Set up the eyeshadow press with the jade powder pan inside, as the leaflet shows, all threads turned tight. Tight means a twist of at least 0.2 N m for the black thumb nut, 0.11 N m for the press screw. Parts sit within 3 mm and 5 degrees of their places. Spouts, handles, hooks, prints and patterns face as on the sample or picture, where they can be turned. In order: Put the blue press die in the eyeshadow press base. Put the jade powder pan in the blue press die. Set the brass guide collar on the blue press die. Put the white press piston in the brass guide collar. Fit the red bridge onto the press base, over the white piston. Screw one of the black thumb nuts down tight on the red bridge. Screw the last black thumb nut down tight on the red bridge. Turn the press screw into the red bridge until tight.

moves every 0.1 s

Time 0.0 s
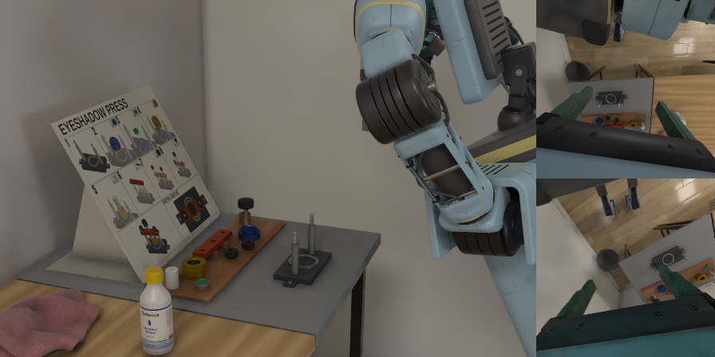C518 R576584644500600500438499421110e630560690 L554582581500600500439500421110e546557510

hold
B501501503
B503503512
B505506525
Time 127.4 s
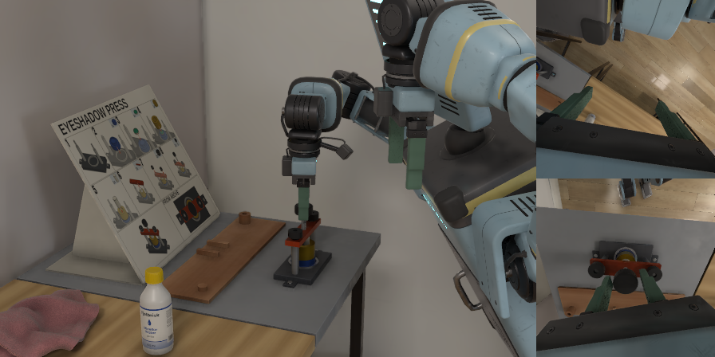C518 R519641621500600500502500400048e548593692 L549582508500600500504500400110e589556448

R500500500500445500500
R500500500500445499500e497506500
R500500500500445500500
R500500500500445500500e498505500
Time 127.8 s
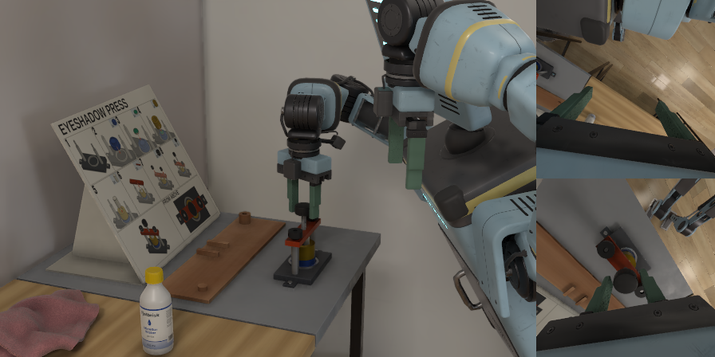C518 R519641621500600500576500435048e546596692 L549582508500600500504500400110e589556448

R500500500500445500500
R500500499500445500500e497505499
R500500500500446500500
R500500500500445500500e498505500
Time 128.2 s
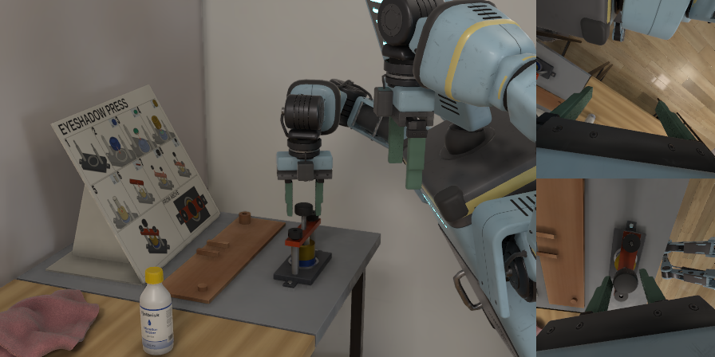C518 R519641621500600500599500512048e545598692 L549582507500600500504500400110e589556448

R500500500500445500500
R500500500500445500500e498504499
R500501500500445500500
R500500500500445500500
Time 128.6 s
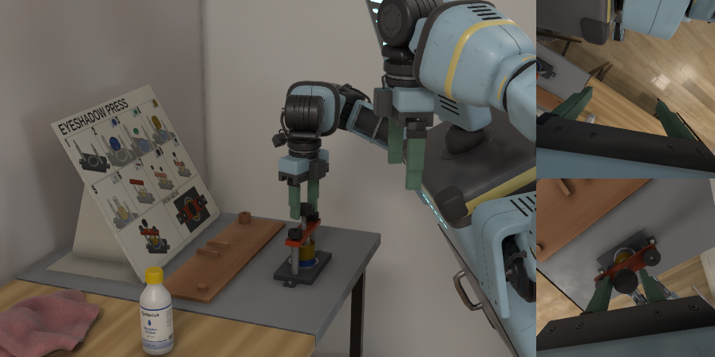C518 R519641621500600500558500582048e544601692 L549583507500600500504500400110e589556448

R500500500500445500500e498504499
R500500500500445500500
R500500500500449500500
R500500500500468500500
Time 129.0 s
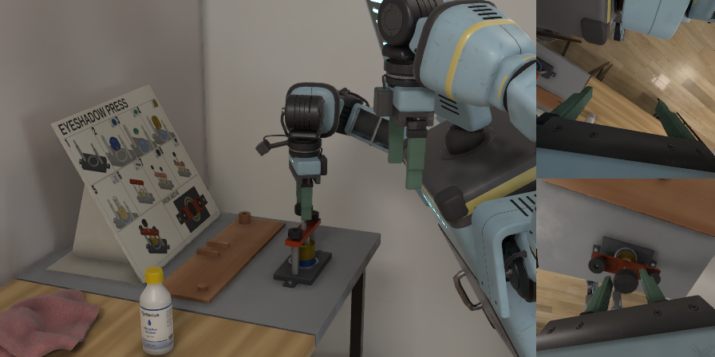C518 R519641621500600500480500598048e543603692 L549582507500600500504500400110e589556448

hold
hold
R500500500500500500485
hold
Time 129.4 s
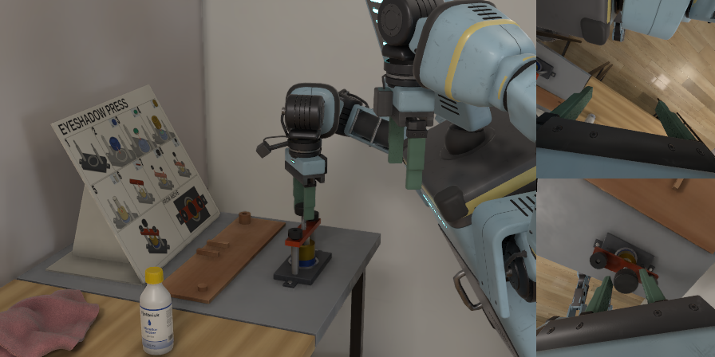C518 R519641621500600500471500596047e543604692 L549582508500600500504500400110e589556448

hold
R500500500500501500494
hold
hold
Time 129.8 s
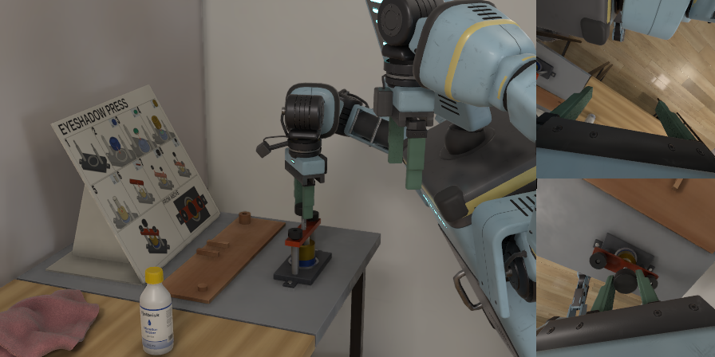C518 R519641621500600500471500596036e543604692 L549582508500600500504500400110e589556448

R500500500500523500500e502495501
R500500500500546500500
R500501500500553500500
R500501500500554500500e503493501
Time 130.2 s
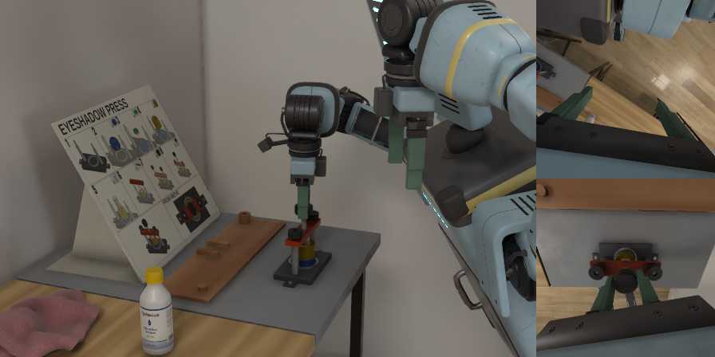C518 R519641621500600500523500597037e544602692 L549582508500600500504500400110e589556447

R500501500500556500500
R500500500500557500500
R500500500500557500500e502493499
R499500500500557500500
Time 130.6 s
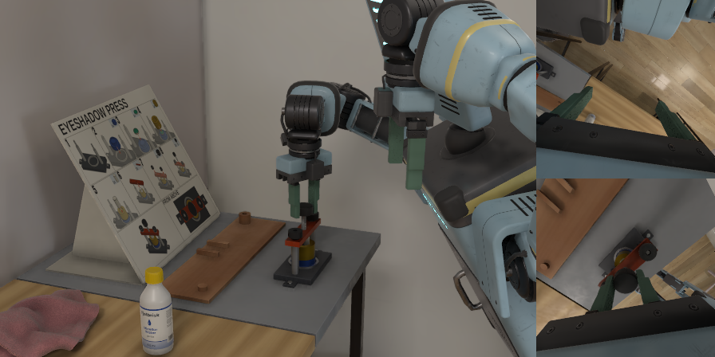C518 R519641621500600500587500550037e545599692 L549582507500600500504500400110e589556448

R500500500500557500500
R500500500500557500500e502495500
R500501500500557500500
R500501500500556500500e503492500
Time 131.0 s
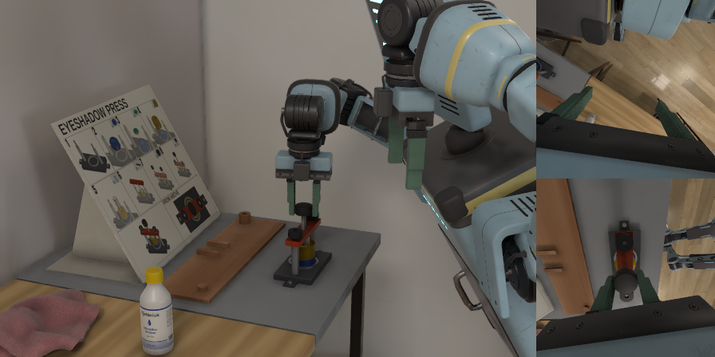C518 R519641621500600500596500470037e546597692 L549582507500600500504500400110e589556448

R500501500500557500500
R500500500500555500500
R500500501500544500500
R501500500500531500500e502496500
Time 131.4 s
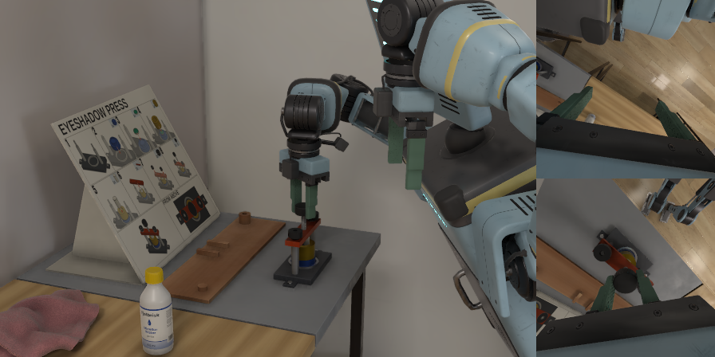C518 R519641621500600500551500414037e547595692 L549583508500600500504500400110e589556447

R500500500500517500500
hold
R500500500
hold
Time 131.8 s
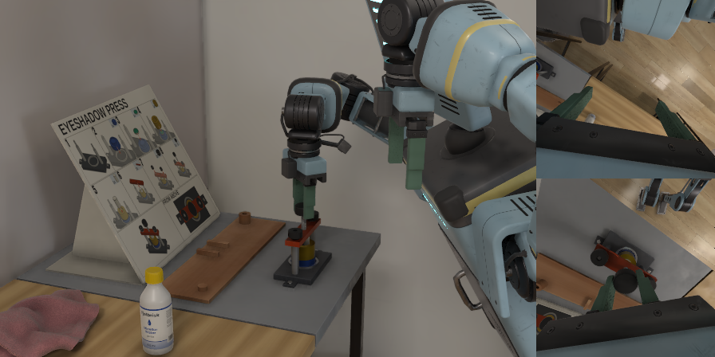C518 R519641621500600500539500408036e547594692 L549582508500600500504500400110e589556448

R500500500500502500512
hold
hold
hold
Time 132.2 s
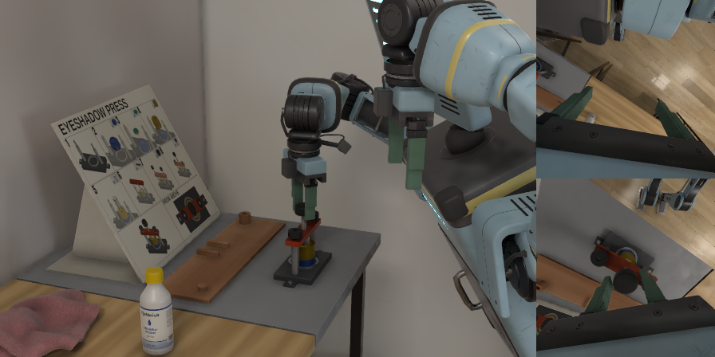C518 R519641621500600500537500407048e547594692 L549582508500600500504500400110e589556448

R500499500500501500507
R500489500
R500477500500500500513
R500466500
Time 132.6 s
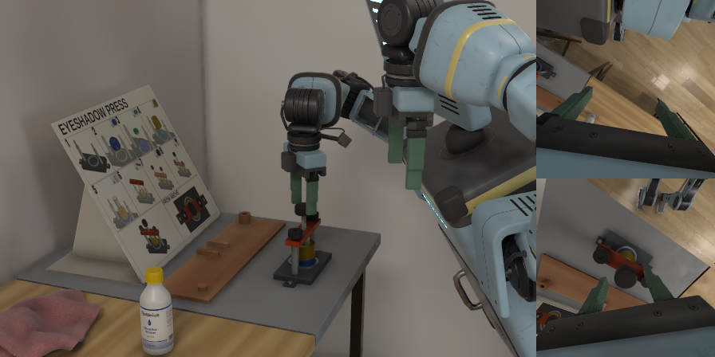C518 R519636621500600500537500407068e547592692 L549582508500600500504500400110e589556448

R500460500500500500507e503481494
R500464500
R500474500
R500486500
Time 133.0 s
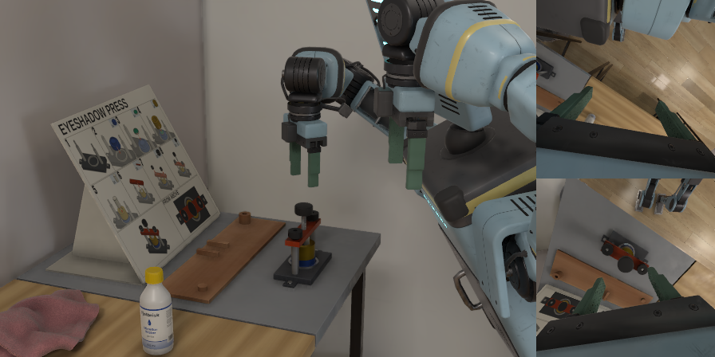C518 R519621621500600500537500407075e548586690 L549582507500600500504500400110e589556448

hold
hold
hold
hold
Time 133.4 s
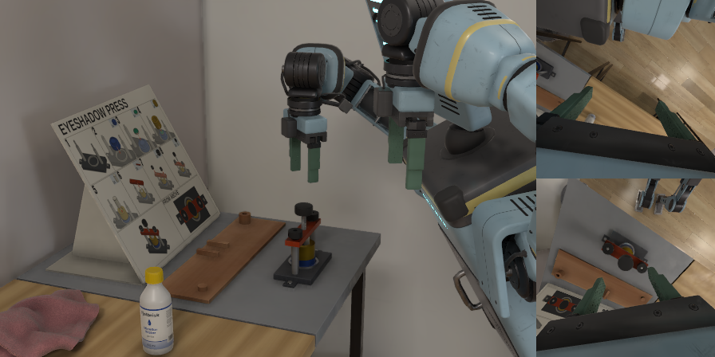C518 R519620621500600500537500407075e548585689 L549582508500600500504500400110e589556448

hold
hold
hold
hold
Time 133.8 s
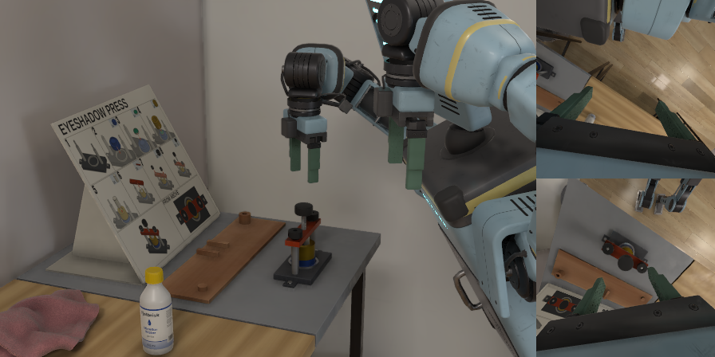C518 R519620621500600500537500407075e548585689 L549582508500600500504500400110e589556448

done
